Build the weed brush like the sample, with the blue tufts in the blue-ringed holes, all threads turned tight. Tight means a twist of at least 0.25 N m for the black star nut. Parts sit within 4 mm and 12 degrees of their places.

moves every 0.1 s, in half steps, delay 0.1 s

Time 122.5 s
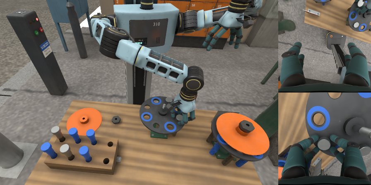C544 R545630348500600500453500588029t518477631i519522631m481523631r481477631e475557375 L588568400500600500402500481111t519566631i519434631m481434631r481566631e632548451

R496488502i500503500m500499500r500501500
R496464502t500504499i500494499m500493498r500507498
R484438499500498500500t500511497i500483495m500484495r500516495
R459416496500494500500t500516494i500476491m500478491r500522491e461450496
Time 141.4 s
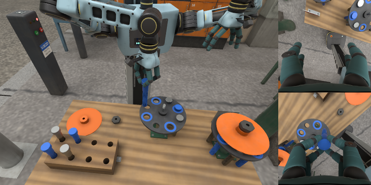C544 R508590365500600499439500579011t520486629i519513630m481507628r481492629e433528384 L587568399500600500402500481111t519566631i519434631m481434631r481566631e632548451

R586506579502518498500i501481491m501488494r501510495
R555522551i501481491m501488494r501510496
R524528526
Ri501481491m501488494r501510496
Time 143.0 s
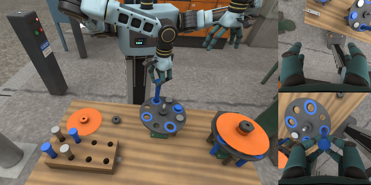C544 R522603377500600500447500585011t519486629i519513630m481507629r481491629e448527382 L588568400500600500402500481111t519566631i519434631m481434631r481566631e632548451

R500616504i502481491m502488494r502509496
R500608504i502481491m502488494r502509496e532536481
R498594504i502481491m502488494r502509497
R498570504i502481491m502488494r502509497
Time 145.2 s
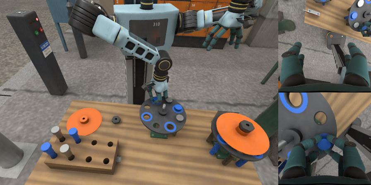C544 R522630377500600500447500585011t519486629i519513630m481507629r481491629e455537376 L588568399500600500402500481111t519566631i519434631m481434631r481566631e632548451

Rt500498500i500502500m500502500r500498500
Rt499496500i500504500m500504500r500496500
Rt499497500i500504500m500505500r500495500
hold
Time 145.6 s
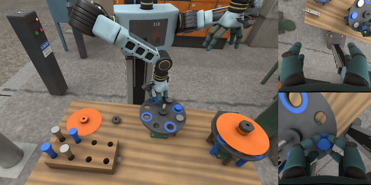C544 R522630377500600500447500585017t519482630i519516630m481509629r481490629e456537376 L588568400500600500402500481111t519566631i519434631m481434631r481566631e632548451

Rt500499500i500502500m500503500
Rt500499500i500501500m500501500
R498486502m500505500r500495500
R498462502t500500501i500502501m500506501r500494501
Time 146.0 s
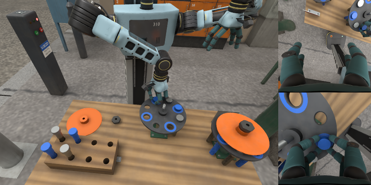C544 R522630377500600500447500585022t518480630i519519630m481513629r481485630e455537376 L587568399500600500402500481111t519566631i519434631m481434631r481566631e632548451

R481442494t500499501m500507502
R452434480i500503501r500496501
R420444465t500499501m500504501
R395466453t500499501
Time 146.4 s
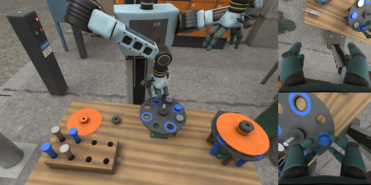C544 R520623375500600500447500585025t518479630i519520631m481520630r481480630e451534378 L588568400500600500402500481111t519566631i519434631m481434631r481566631e632548451

R380486445
R372498441
R372502441
R370502442e388536530
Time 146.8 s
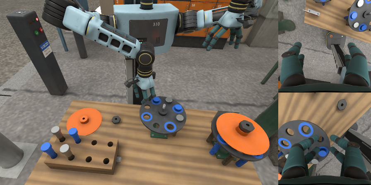C544 R502619367501600500447500585027t518478631i519522631m481522631r481479631e432534380 L587568399500600500402500481111t519566631i519434631m481434631r481566631e632548451

R370504442e389552534
R368504442e395560538
R368506442e405564541
R368504440e418558544
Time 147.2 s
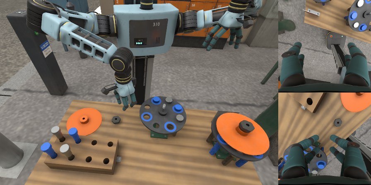C544 R482619357501600500447500584027t518478631i519522631m481522631r481479631e414541386 L587568400500600500402500481111t519566631i519434631m481434631r481566631e632548451

R368504440e432548544
R370504440
R370504442
R370504442e461540534
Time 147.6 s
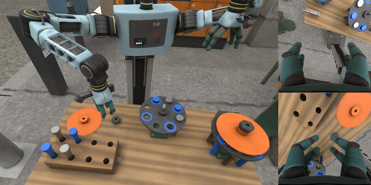C544 R461619347501600500447500585027t518478631i519522631m481522631r481479631e401549393 L587568399500600500402500481111t519566631i519434631m481434631r481566631e632548451

R370508442e469536529
R370516442e478526522
R389536452e489524509
R422562465e498520498
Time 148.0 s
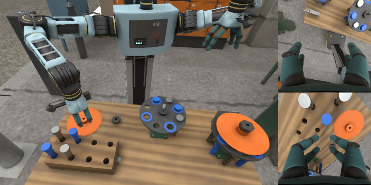C544 R440621337501600501447500585027t518478631i519522631m481522631r481479631e395555399 L587568399500600500402500481111t519566631i519434631m481434631r481566631e632548451

R454574480
R477570492
R492552499
hold
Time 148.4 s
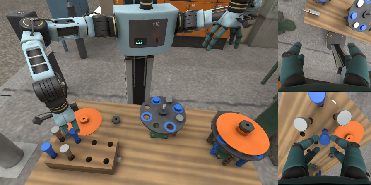C544 R430631332501600501447500585027t518478631i519522631m481522631r481479631e395558398 L587568399500600500402500481111t519566631i519434631m481434631r481566631e632548451

R500512502
hold
hold
hold
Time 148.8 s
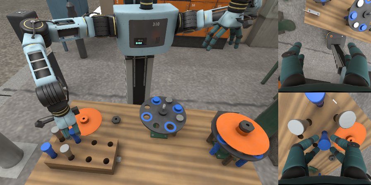C544 R430635332500600500447500585027t518478631i519522631m481522631r481479631e396559398 L587568399500600500402500481111t519566631i519434631m481434631r481566631e632548451

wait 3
R502498504
hold
hold
R500498502
hold
hold
R498498500t500503499i500497499m500497499r500502499
Rt500507498i500491498m500491498r500509498
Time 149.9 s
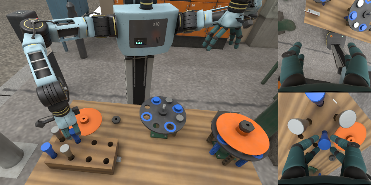C544 R430635332500600500447500585027t518478631i519522631m481522631r481479631e396559398 L587568399500600500402500481111t519566631i519434631m481434631r481566631e632548451

Rt500505500i500490501m500490501r500509501
Rt500504501i500495501m500492501r500508501
Rt500503501i500502501m500498501r500497501
Rt500505500m500502500
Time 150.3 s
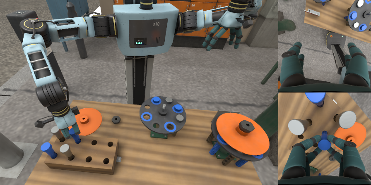C544 R430634332500600500447500585014t518484631i519514631m481514631r481485631e396559398 L587568399500600500402500481111t519566631i519434631m481434631r481566631e632548451

Rt500505498i500490497m500492497r500509497
Rt500508496i500481493m500482493r500518494
Rt500508496i500481493m500482492r500518493
R500494502i500485493m500485493r500514494
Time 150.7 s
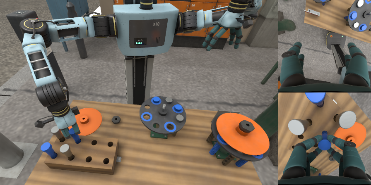C544 R430635332500600500447500585010t519487631i519513631m481511630r481487630e396559398 L587568399500600500402500481111t519566631i519434631m481434631r481566631e632548451

R500474502i500486494m500487494
R500446502
R500412502
R502386504
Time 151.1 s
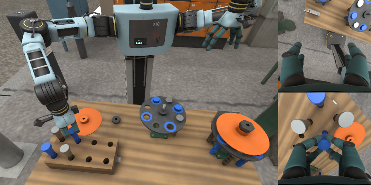C544 R430631332500600500447500585008t519487630i519512630m481510630r481488630e395558398 L587568399500600500402500481111t519566631i519434631m481434631r481566631e632548451

R516374505t499509496i500484493m500486493r500516493
R539376506t499511495i500482492m500484492r500518492e513460493
R571398508t499512494i500480490m500482490r500520490
R601422509
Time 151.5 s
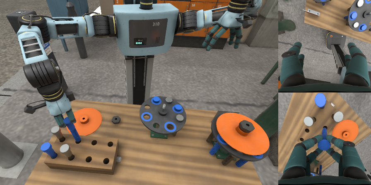C544 R432613332500600500447501585008t519488630i519511630m481510630r481488630e395554400 L587568400500600500402500481111t519566631i519434631m481434631r481566631e632548451

R621446509t499511495
R633460510m500482491
R635468510e568462448
R638470511e574462449
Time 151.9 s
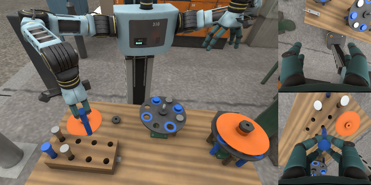C544 R450602333500600500447500585007t519488629i519511630m481509630r481489630e402548393 L587568399500600500402500481111t519566631i519434631m481434631r481566631e632548451

R638470511e582464450
R638470511e586468454
R638472511e592470457
R637472509
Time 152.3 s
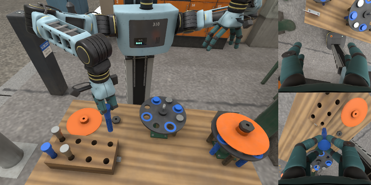C544 R472597335499600500447500585007t519488629i519511630m481509630r481489630e415542385 L587568399500600500402500481111t519566631i519434631m481434631r481566631e632548451

R637472509
R636474512
R638476511
R638480511
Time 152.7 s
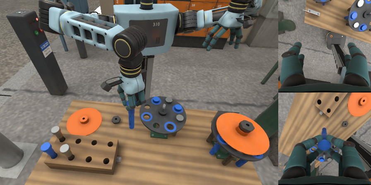C544 R495593336499600500447499585007t519488629i519511630m481509630r481489630e432538379 L587568399500600500402500481111t519566631i519434631m481434631r481566631e632548451

R638480511
R635484510
R629490510
R617498509
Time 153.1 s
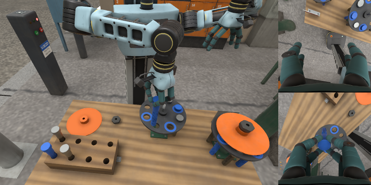C544 R517590337499600501447499585007t519488629i519511630m481509630r481489630e452537376 L587568399500600500402500481111t519566631i519434631m481434631r481566631e632548451

R581512509
R543524504
R514524501
R500514500
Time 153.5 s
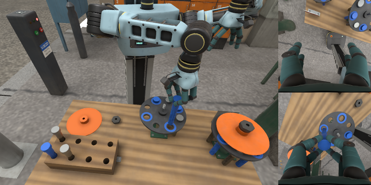C544 R533591338500600501447499585007t519488629i519511630m481509630r481489630e467540377 L588568400500600500402500481111t519566631i519434631m481434631r481566631e632548451

hold
hold
Rt499506498i501486494m501489495r501513494
Ri501486494m501489495r501514494
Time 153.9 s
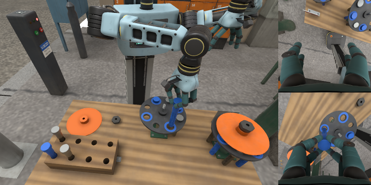C544 R534593338500600500447500585007t519488629i519511630m481509630r481489630e467541377 L587568399500600500402500481111t519566631i519434631m481434631r481566631e632548451

Ri501486494m501489495r501514494
Ri501486494m501488495r501514494
R494498503i501486493m501489495r501514493
R494498503i501486493m501489495r501514493
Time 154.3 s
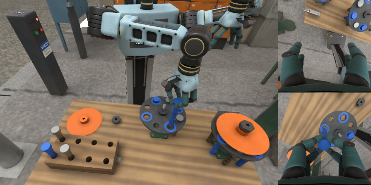C544 R534593338500600500447500585008t519488630i519511630m481510630r481489630e467541377 L587568399500600500402500481111t519566631i519434631m481434631r481566631e632548451

Ri501486494m501488495r501514494
Ri501486494m501488495r501514494
Ri501486494m501488495r501514494
R496500502i501486494m501488495r501514494
Ri501486494m501489495r501514494
R496504502i501486494m501489495r501514493
R498514502i501486494m501489495r501514493
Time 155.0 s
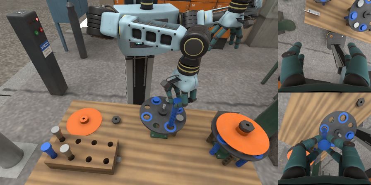C544 R533593338500600500447500585008t519488630i519511630m481510630r481488630e467541377 L588568399500600500402500481111t519566631i519434631m481434631r481566631e632548451

R498526502i501486494m501488495r501514493
R498542502i501486494m502488495r501514494
R498560502i502486494m502489495r501514494e499518494
R498582502i502486494m502489495r502514494
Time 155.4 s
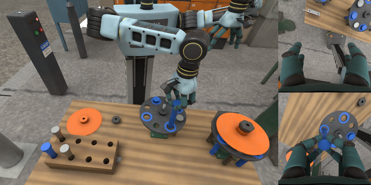C544 R533597338500600500447500585008t519488630i519511630m481510630r481489630e467542376 L588568400500600500402500481111t519566631i519434631m481434631r481566631e632548451

R496600502t499507497i502485493m502487494r502515493
R496614502t499509496i502483492m502485493r502518491
R496614502t499510496i502481491m502483492r502520490
R496604502t499511495i502480489m502482491r502521489
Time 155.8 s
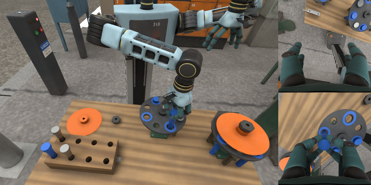C544 R533612338500600500447500585007t519488630i519511630m481510630r481489630e466547374 L588568400500600500402500481111t519566631i519434631m481434631r481566631e632548451

R498586502i502480489m502482491r502520489
R498564502i502480490m502483492r502520490
R498542502t499510496i502480490m502483491r502520489
R496522502i502480490m502483491r502520489
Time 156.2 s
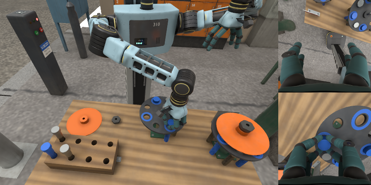C544 R533627338500600500447500585007t519488630i519511630m481509630r481489630e467555373 L588568399500600500402500481111t519566631i519434631m481434631r481566631e632548451

Rt499506498i502486494m502489495r502514493
Ri502487494m502489495r502514493
Ri502487494m502489495r502514493
R498498502i502487494m502489495r502515493
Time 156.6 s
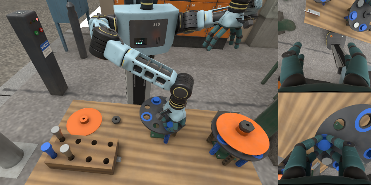C544 R533630338500600500447500585007t519488630i519511630m481510630r481489630e467556373 L588568399500600500402500481111t519566631i519434631m481434631r481566631e632548451

Ri502487494m502489495r502515493
Ri502486494m502489495r502515493
Ri502486494m502489495r502515493
R500498502i502486494m502489495r502515493
Ri502486494m502489495r502515493
Ri502486494m502489496r502515494
Ri502486494m502489496r502515494
Ri502486494m502489495r502515493
Ri502486494m502489495r502515493
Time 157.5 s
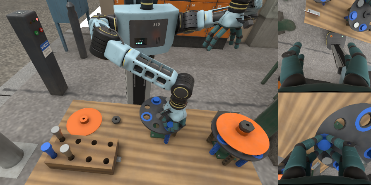C544 R534630338500600500447500585008t519488630i519511630m481510630r481489630e468556373 L588568399500600500402500481111t519566631i519434631m481434631r481566631e632548451

Rt499505498i502489495m502491496r502512494
Rt500502499i501496498m501497498r501505498
Rt500499500i500501500m500501500r500499500
Rt500497500i500503500m500503500r500497500
Rt500495500i500504500m500505500r500495500
Rt499491500i500509500m500511500r500492500
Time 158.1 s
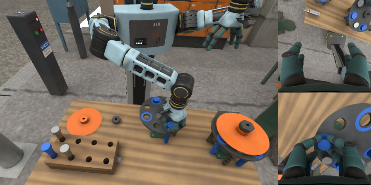C544 R534630338500600500447500585011t519486630i519513631m481511630r481486630e468556373 L588568399500600500402500481111t519566631i519434631m481434631r481566631e632548451

Rt499491500i500510500m500512500r500491500
Rt499495501m500508501r500494501
R498496502t500499501i500502501m500502501r500498501
R496476502t500501501
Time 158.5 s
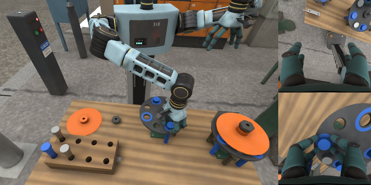C544 R534630338500600500447500585030t518477630i519523631m481523631r481478631e468556373 L588568400500600500402500481111t519566631i519434631m481434631r481566631e632548451

R494450503i500499500m500499500
R467434495
R435432488500498500500
R398450479500496500500
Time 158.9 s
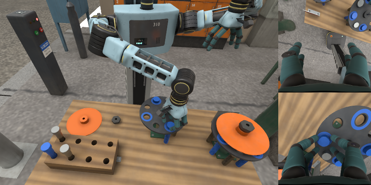C544 R533624338500600500447500585029t519478631i519522631m481522631r481478631e466553373 L588568399500600500402500481111t519566631i519434631m481434631r481566631e632548451

R373472473
R359490469500494500500
R355500469e388490508
R353502469502494500500
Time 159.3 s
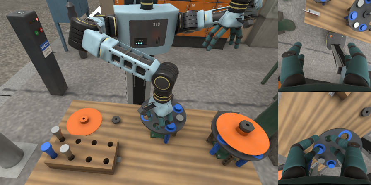C544 R515618334501600499445501583028t519478631i519522631m481522631r481478631e449548372 L587568399500600500402500481111t519566631i519434631m481434631r481566631e632548451

R353504469
R355504469500494502500
R355504469500494502500
R355502469
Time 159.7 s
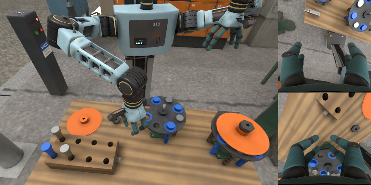C544 R491619328501600500442501582028t519478631i519522631m481522631r481478631e432548375 L587568400500600500402500481111t519566631i519434631m481434631r481566631e632548451

R355502469500496502500
R355504469500494502500e433510532
R355504471e441510532
R355504471500494500500e448510529
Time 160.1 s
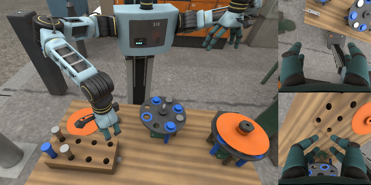C544 R468619323501600500440500580028t519478631i519522631m481522631r481478631e418550380 L587568399500600500402500481111t519566631i519434631m481434631r481566631e632548451

R355502469e454516526
R357506469500494500500e464518521
R361516471
R390542478498496502500
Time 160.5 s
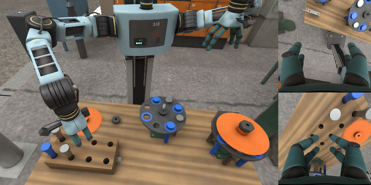C544 R444620317501600500438501578028t519478631i519522631m481522631r481478631e410552385 L587568399500600500402500481111t519566631i519434631m481434631r481566631e632548451

R422570485
R459576492
R482566498
R494542501
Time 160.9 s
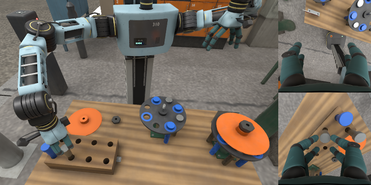C544 R429629314501600500436500577028t519478631i519522631m481522631r481478631e407557386 L587568399500600500402500481111t519566631i519434631m481434631r481566631e632548451

hold
hold
hold
hold
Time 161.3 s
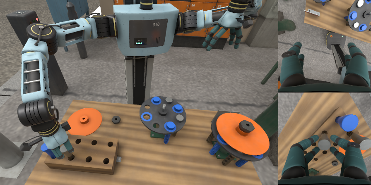C544 R428634314500600500436500577028t519478631i519522631m481522631r481478631e408559385 L587568399500600500402500481111t519566631i519434631m481434631r481566631e632548451

hold
hold
R502500502
hold
hold
R502498504
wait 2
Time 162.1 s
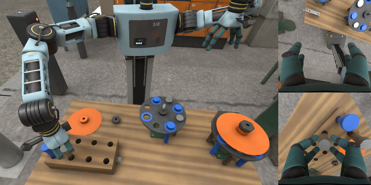C544 R428635314500600500436501577028t519478631i519522631m481522631r481478631e408559385 L587568399500600500402500481111t519566631i519434631m481434631r481566631e632548451

R500498502
Rt500503500i500497500m500497500r500503500
Rt500504499i500495499m500494499r500506498
R498498502t500503500i500497500m500498500r500502500
Rt500504499i500495499m500495499r500506499
